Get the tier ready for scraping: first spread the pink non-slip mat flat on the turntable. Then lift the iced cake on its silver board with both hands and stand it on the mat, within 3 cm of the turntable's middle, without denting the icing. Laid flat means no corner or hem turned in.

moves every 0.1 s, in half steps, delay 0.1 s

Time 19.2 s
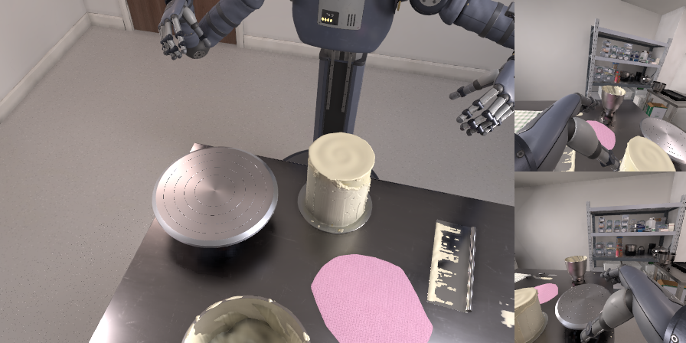C550 R459670501549566443456462418096t515488623i521606624m504606625r487607622l472604602e446722579 L601662430422562497517527595096t515512623i521394624m504394625r487393622l472396602e685682508

hold
Lm500502500
Li498500500m500519499r500511501l500502501
Li496500500m500544485r500542494l502524507
Li495500500m502555462r502563467l506554496
Lm502541456r503551448l507561468
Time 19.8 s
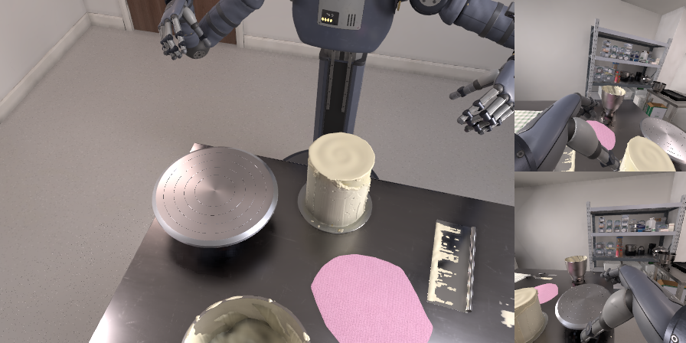C550 R459670501549566443456462418096t515488623i521606624m504606625r487607622l472604602e446722579 L601662430422562497517527595081t515512623i517394624m504439609r488437614l474423609e685682508

Li498500500m502518469l505539455
Ll501511465
Lm500501494l500499483
Lt500499500i500501500m500500495r500499495
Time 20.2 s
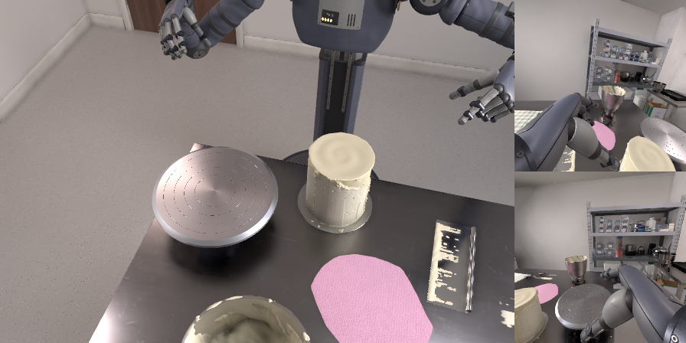C550 R459670501549566443456462418096t515488623i521606624m504606625r487607622l472604602e446722579 L601662430422562497517527595072t515512623i516395624m506457578r490460571l478461563e685682508

L498504496500498500500t500491501i500509501
L495514489502496499500t500487501i500511501
L487530480504494498500t500485501i500515501r500500499
L480546465504488495500t500496501i500503501
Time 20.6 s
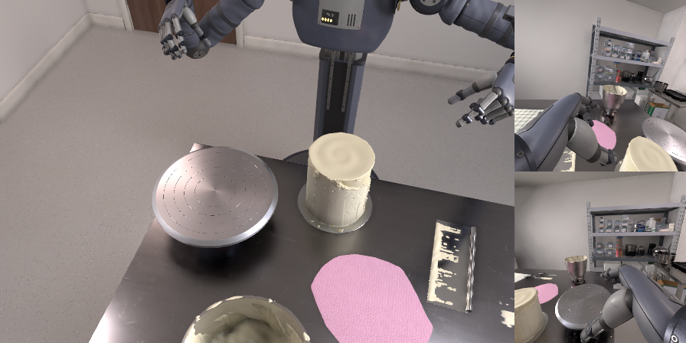C550 R459670501549566443456462418096t515488623i521606624m504606625r487607622l472604602e446722579 L599666427423563495515526595053t515500624i516407625m506456574r490459566l478461560e684683507

L475562452506484495500t500487501i500515501m500500499r500500498l501500498
L472572445509480495500t500495500i500504500m501500500r500501500l500500499
L469576444511478495500t500488500i500511500m500500499r500500499l500500499
L467576445508480494500t502473496i502525496m500500497r500500497l500500498
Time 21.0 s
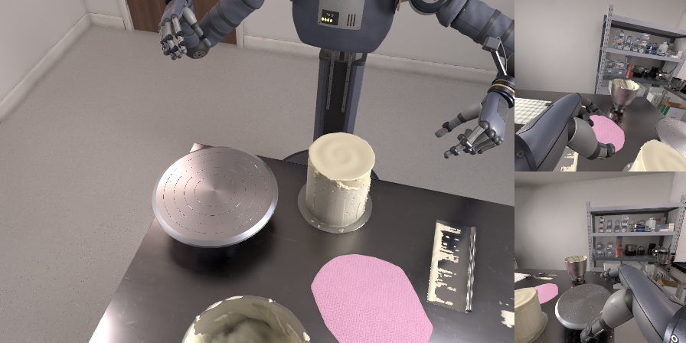C550 R459670501549566443456462418096t515488623i521606624m504606625r487607622l472604602e446722579 L593681416426567489503519598039t515490625i516417626m506456574r490460566l479461559e677690500

L469576444507480492500t500497499i500504499m499500500r499500500l501500500
L469576444508478494500t499510500i499489500m500500502r500500501l500500501
L469576444510478493500m500500502l500500502
L468576442510478493500r500500501
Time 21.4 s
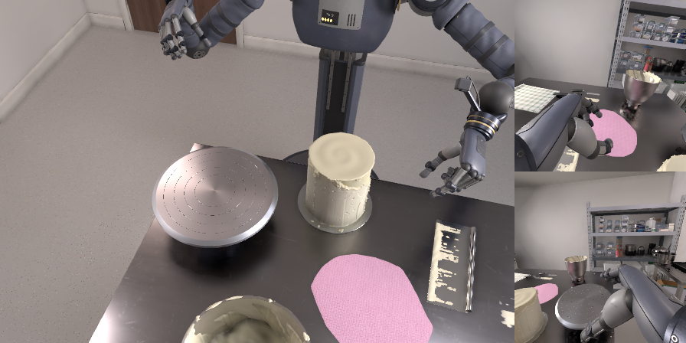C550 R459670501549566443456462418096t515488623i521606624m504606625r487607622l472604602e446722579 L587698403432571483488512599039t515490625i515416626m506456574r490460566l478461559e666699492

L468576442508478494500
L469576444508478494500
L469576444508478494500
L469576444508480494500
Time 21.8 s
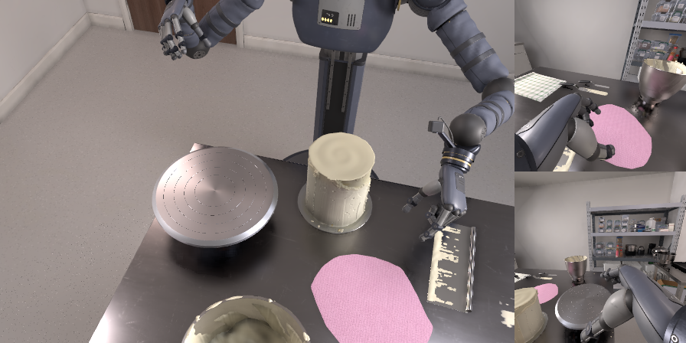C550 R459670501549566443456462418096t515488623i521606624m504606625r487607622l472604602e446722579 L580714390438575478473507596043t515493625i515414626m506456574r490460566l478461560e651706485

L469576444510480493500
L470576441510478493500
L472572445508480494500
L473566451506482495500
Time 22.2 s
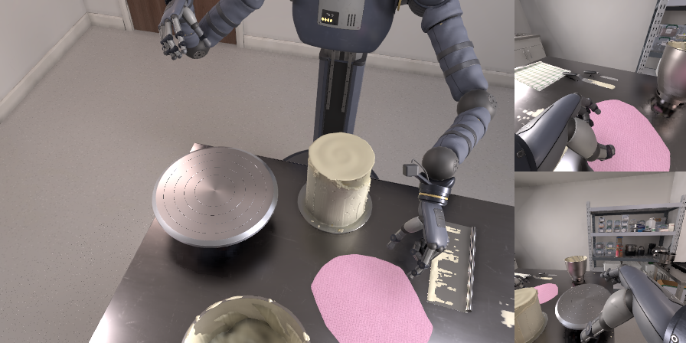C550 R459670501549566443456462418096t515488623i521606624m504606625r487607622l472604602e446722579 L574729379445580475461502592043t515493625i515413626m506456574r490460566l478461560e639709480

L481550463504486495500
L488532477504490498500
L495516487502494499500
hold
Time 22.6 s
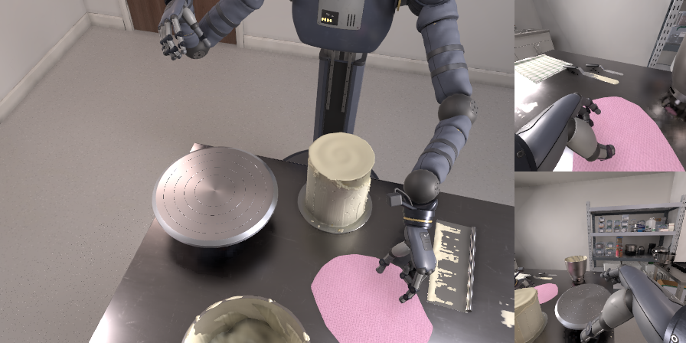C550 R459670501549566443456462418096t515488623i521606624m504606625r487607622l472604602e446722579 L570739372449582473453500588043t515493625i515414626m506456574r490460566l478461560e625709476

hold
hold
L502502499
L498512496
L495524494
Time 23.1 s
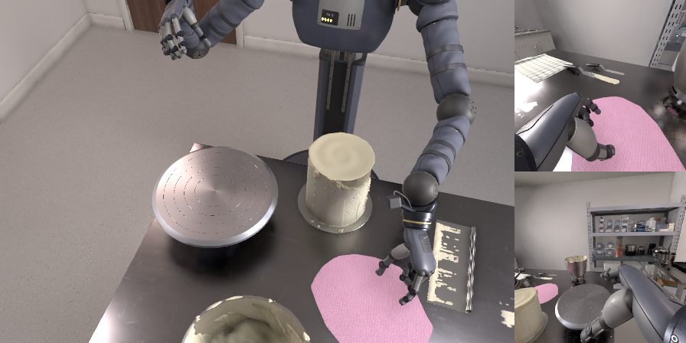C550 R459670501549566443456462418096t515488623i521606624m504606625r487607622l472604602e446722579 L570740371449582473453500588043t515493625i515414626m506456574r490460566l478461560e624709476

L492536493
L491544491e481500498
L492540493e483500497
L495530496e487502500
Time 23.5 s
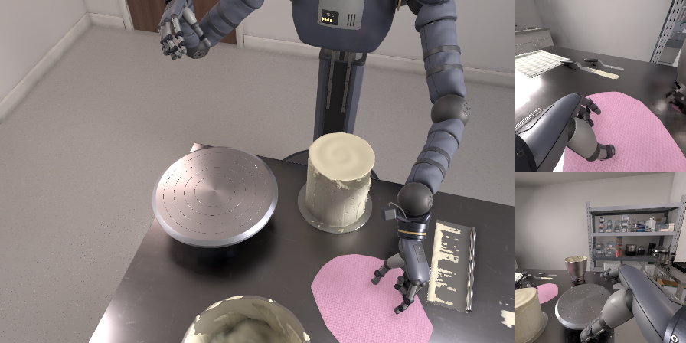C550 R459670501549566443456462418096t515488623i521606624m504606625r487607622l472604602e446722579 L568748370449582473453500588043t515493625i515414626m506456574r490460566l478461560e621709476

L499524498e492504502
L500520500
hold
L500508500
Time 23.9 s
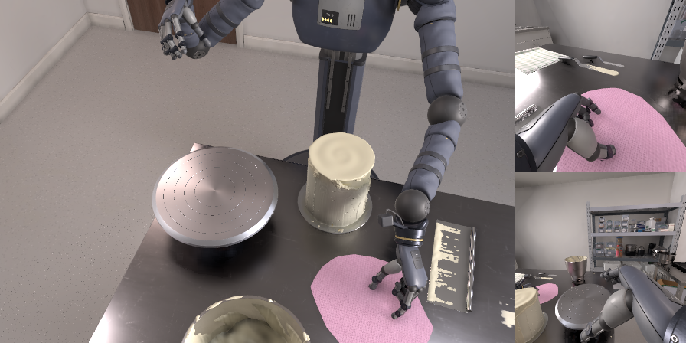C550 R459670501549566443456462418096t515488623i521606624m504606625r487607622l472604602e446722579 L568752369449582473453500588043t516493625i515413626m506456574r490460566l478461560e619710476

Lt500491500i501509500m500500498r500500498l500500498
Lt500482499i501517499m500500497r500500497l501500497
L500508500t500478498i501520498m500500497
L501514502t500479496i501519496m500500497r500500497l501499497
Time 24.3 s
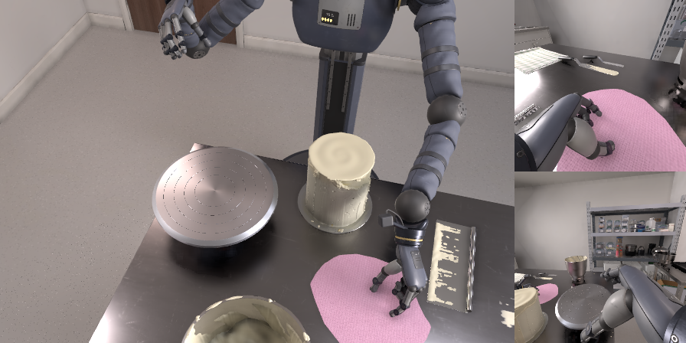C550 R459670501549566443456462418096t515488623i521606624m504606625r487607622l472604602e446722579 L568752369449582473453500588023t517480624i516427625m506456571r490460563l479461557e618710476

L501518502t499482496i501517496m500500497r500500497
Lt499486497i501513497m500500497l501500498
Lm500500497r500500497l500500498
L502512499t498493499i500506499m500500497l500500498
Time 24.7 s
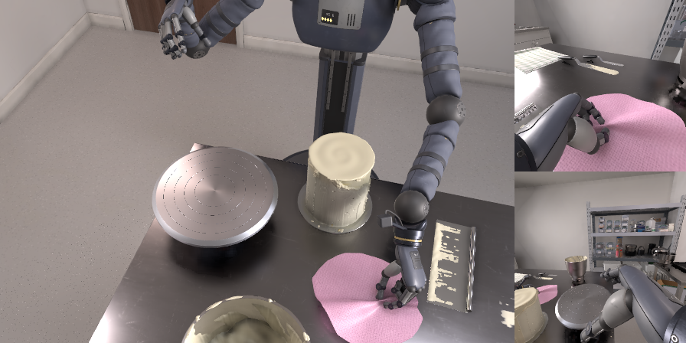C550 R459670501549566443456462418096t515488623i521606624m504606625r487607622l472604602e446722579 L568753369449581473453500588000t519462621i517444621m506456568r490460560l479460554e618710476

Lt498494499i500505499m500500497r500499497l500500498
Li500505499m500500497l500499498
Lt498493498i501507499r500499498
Lt498493498m500499498r500499499
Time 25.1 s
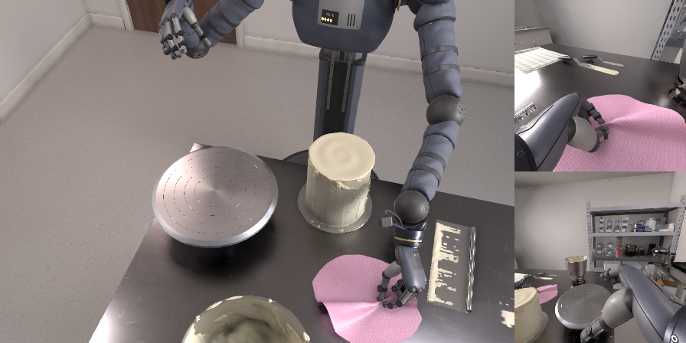C550 R459670501549566443456462418096t515488623i521606624m504606625r487607622l472604602e446722579 L568753369449581472453501588000t519462622i517445622m506456563r490459557l478459552e618710476

Lt498492498i501508498r500499499l500499499
Lt498491497r500499499
L501514502t498490497i501508497r499499499
Li501509497r499499499
hold
Lt498490497r500499500
hold
Lt498489497i501510497
Lt498489496
L503514501
L503506501t499488496i502511496
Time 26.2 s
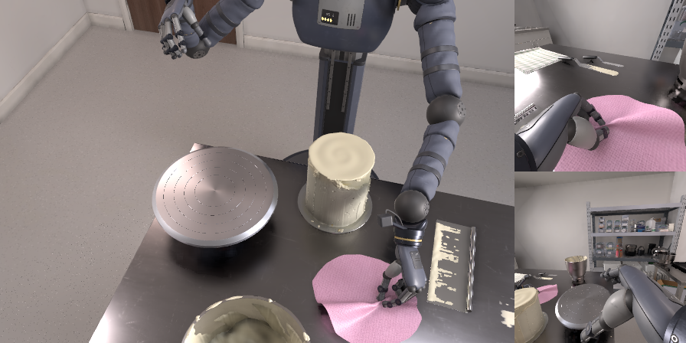C550 R459670501549566443456462418096t515488623i521606624m504606625r487607622l472604602e446722579 L568752369449581472453501588000t518461623i516445623m506455563r490457556l478458551e618710476

L503494501
L500476500
L500456500t498490497i501510497
L500432500t498495499i501505499
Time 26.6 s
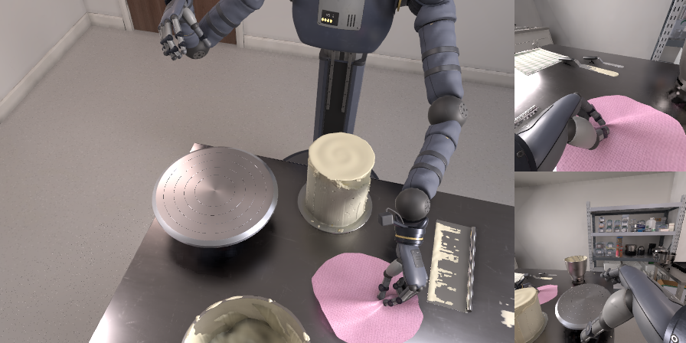C550 R459670501549566443456462418096t515488623i521606624m504606625r487607622l472604602e446722579 L568748369449582473453500588000t518461623i516445624m506455563r490457556l478458551e620709476

L501416502t498496499i501503499
L500408500t498495499i501504499
L500412500m500500501e512468485
L500436500t499495498
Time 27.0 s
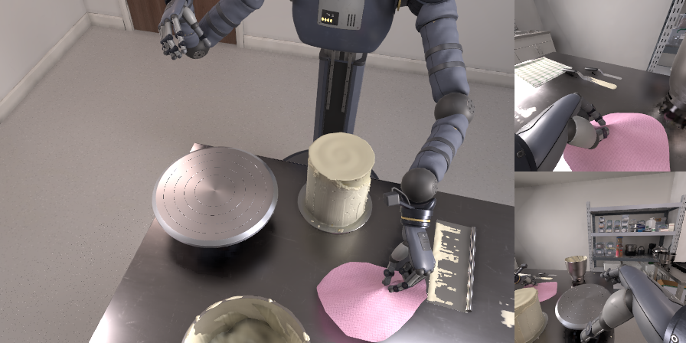C550 R459670501549566443456462418096t515488623i521606624m504606625r487607622l472604602e446722579 L568729369449582473453500588000t517462624i517445625m506455563r490457556l478458551e622704473

L500460500t499494498i500506498
L500482500
hold
hold
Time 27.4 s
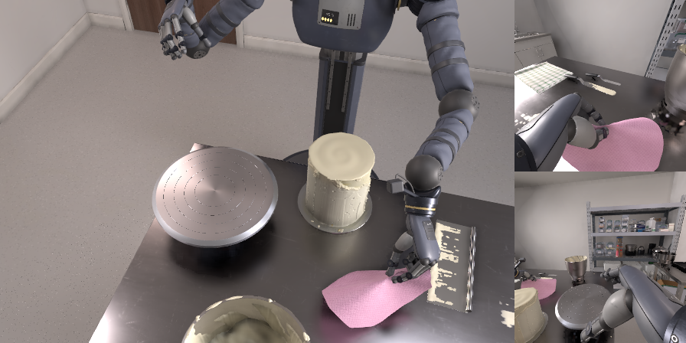C550 R459670501549566443456462418096t515488623i521606624m504606625r487607622l472604602e446722579 L568724369449582473453500588000t516462624i516445625m506455563r490457556l478458551e623702472

hold
hold
hold
hold
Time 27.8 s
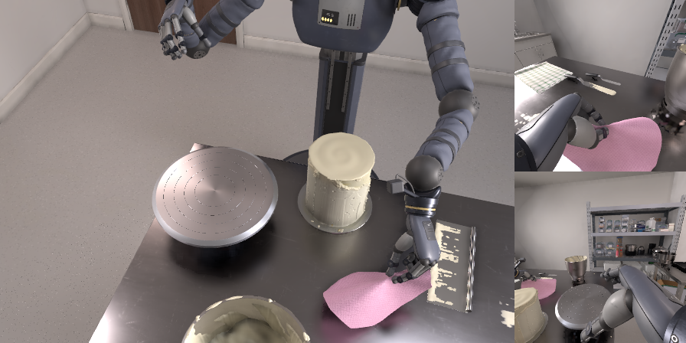C550 R459670501549566443456462418096t515488623i521606624m504606625r487607622l472604602e446722579 L568724369449582473453500588000t516462624i516445625m506455563r490457556l478458551e623702472

hold
L497488504
L492470506498502501500
L485442510497502504500
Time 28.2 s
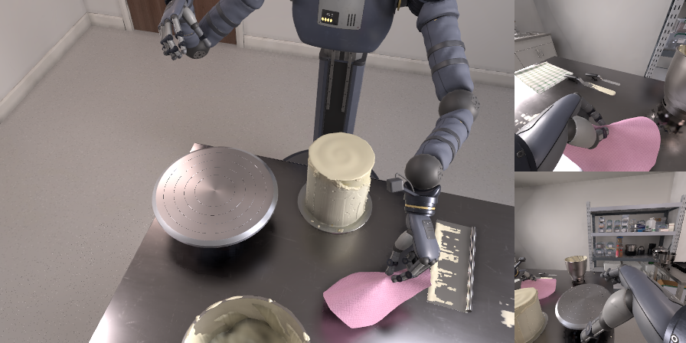C550 R459670501549566443456462418096t515488623i521606624m504606625r487607622l472604602e446722579 L567721370449582473453500589000t516462624i516445625m506455563r490457556l478458551e623701472

L479422515498504505500
L474406520497506508500
L471400522497506508500e500468487
L462400526496508506500
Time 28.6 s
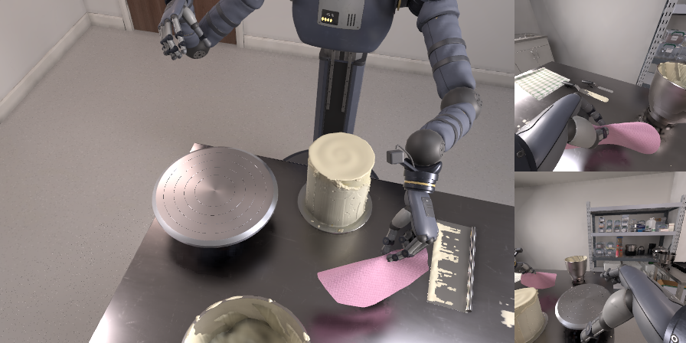C550 R459670501549566443456462418096t515488623i521606624m504606625r487607622l472604602e446722579 L561702374444578473456500590000t516462624i516445625m506455563r490457556l478458551e623696469

L452408534496510506500
L441420542498512505500
L430434547498514505500
L419454553497514504500
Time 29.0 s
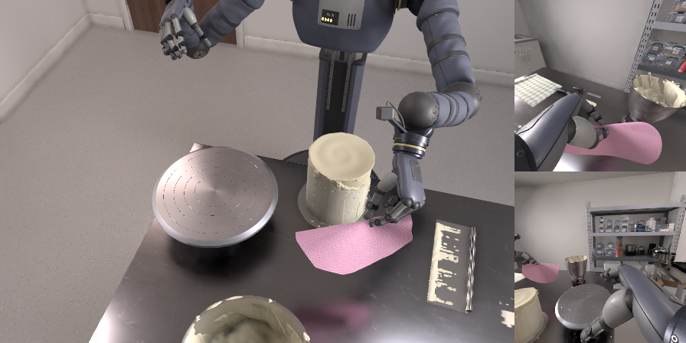C550 R459670501549566443456462418096t515488623i521606624m504606625r487607622l472604602e446722579 L549684383439575477464500593000t516462624i516445625m506455563r490457556l478458551e618691467

L413470558499516503500e464494496
L412486561501516502500e463498499
L412496561500516500500t499493498i501506498e461502502
L409504563500516500500t499494498i501505498e457504504
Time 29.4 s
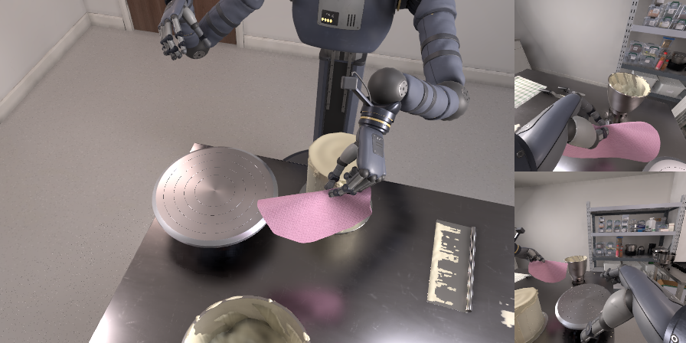C550 R459670501549566443456462418096t515488623i521606624m504606625r487607622l472604602e446722579 L529680396436575483475500597000t516462624i516445625m506455563r490457556l478458551e609690467

L408504561501516502500
L409504560501516502500
L410506562500516500500
L410512562499516498500
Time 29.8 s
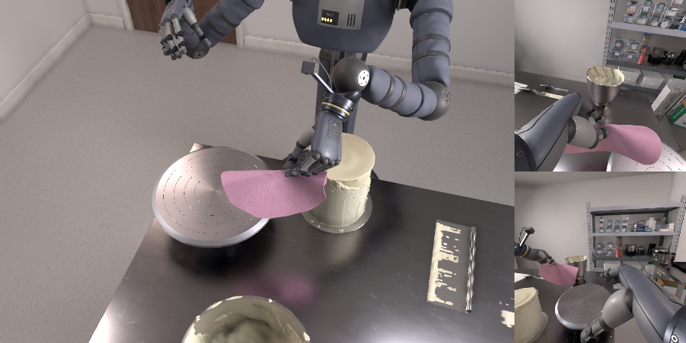C550 R459670501549566443456462418096t515488623i521606624m504606625r487607622l472604602e446722579 L509681410434574491487500599000t516461624i516445624m506455564r490457556l478458551e598691468

L409518560501514497500
L413528558500512496500e449500515
L417538556499510494500e454498515
L425554552500508491500e464492509
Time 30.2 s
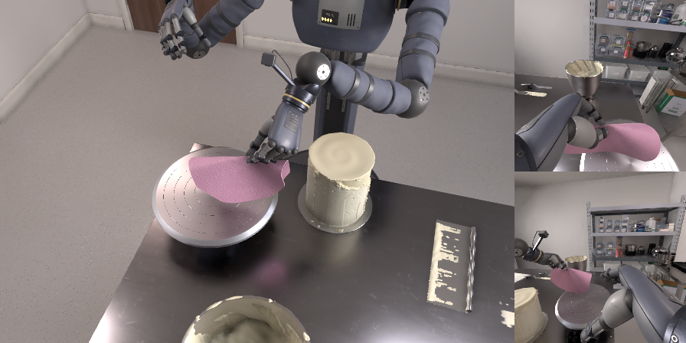C550 R459670501549566443456462418096t515488623i521606624m504606625r487607622l472604602e446722579 L490687423436577497496500600000t516461624i516445624m506455564r490457556l478458551e587691471

L435568545501504488500e474480502
L455570530502500490500t499493498i501506498e487474496
L472562519501500493500e493478495
L486554512500500496500t499492497i501508498e500488496
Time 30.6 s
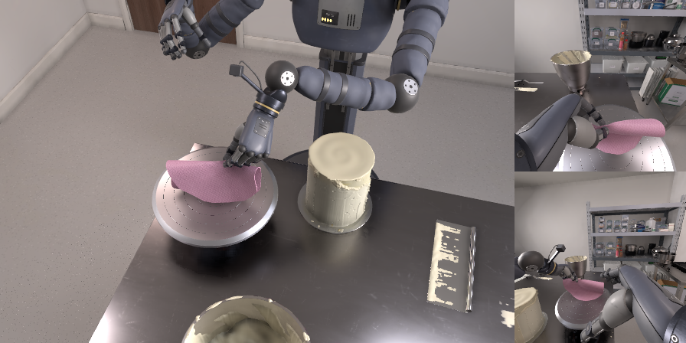C550 R459671501549566443456462418096t515488623i521606624m504606625r487607622l472604602e446722579 L479702430442581499498500600000t517461624i516445624m506455564r490457556l478458551e583687471

L494550505t499493498i501506498m500500499e504494495
L498548501t499494498e507500496
L500546500e509508500
L501540502m500500501
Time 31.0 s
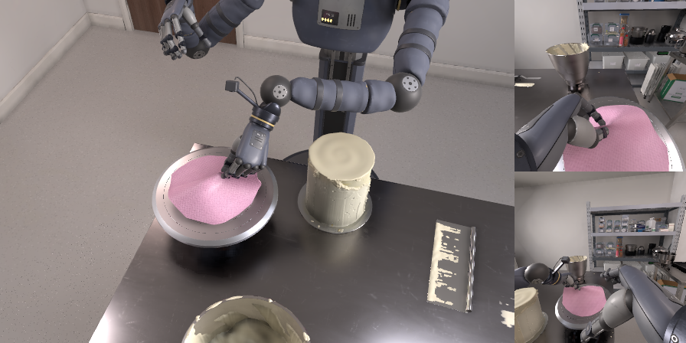C550 R459670501549566443456462418096t515488623i521606624m504606625r487607622l472604602e446722579 L478713431442582499498500600000t516461624i516445625m506455563r490457556l478458551e584687471

L503532501
L502518499
hold
hold
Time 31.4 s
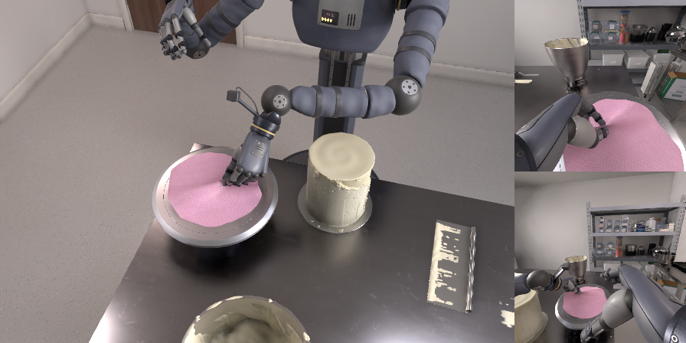C550 R459670501549566443456462418096t515488623i521606624m504606625r487607622l472604602e446722579 L478717431442582499498500600000t516461624i516445625m506455564r490457556l478458551e585689471

hold
L501508502t499498499i500502500m500500501r500500501l500500501
L501516502t499514501i499486502m500501504r500500503l501501504
L500526500t498532502i498468502r500504505l501502506
L500530500t499536500i498464500m500501508r500502505l501502506
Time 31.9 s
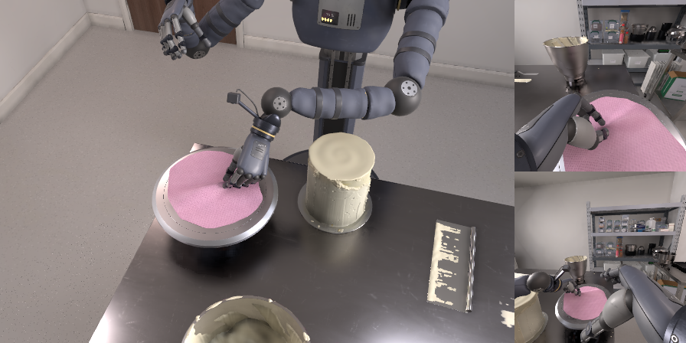C550 R459670501549566443456462418096t515488623i521606624m504606625r487607622l472604602e446722579 L478720431442582499498500600015t515474625i515431627m506456567r490458559l478460555e585691472

L500528500i500475499
L500522500m500500506r500500502l500501503
Lr500500502l500500502
Lr500500502
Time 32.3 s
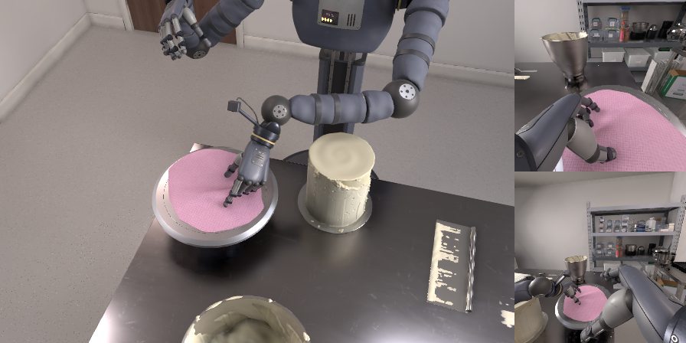C550 R459670501549566443456462418096t515488623i521606624m504606625r487607622l472604602e446722579 L478725431442582499498500600052t515499624i515407626m506457574r490460563l478461559e585694473

L500502500t500501500i500500499r500500502
Lr500500502
L500502500
L500504500
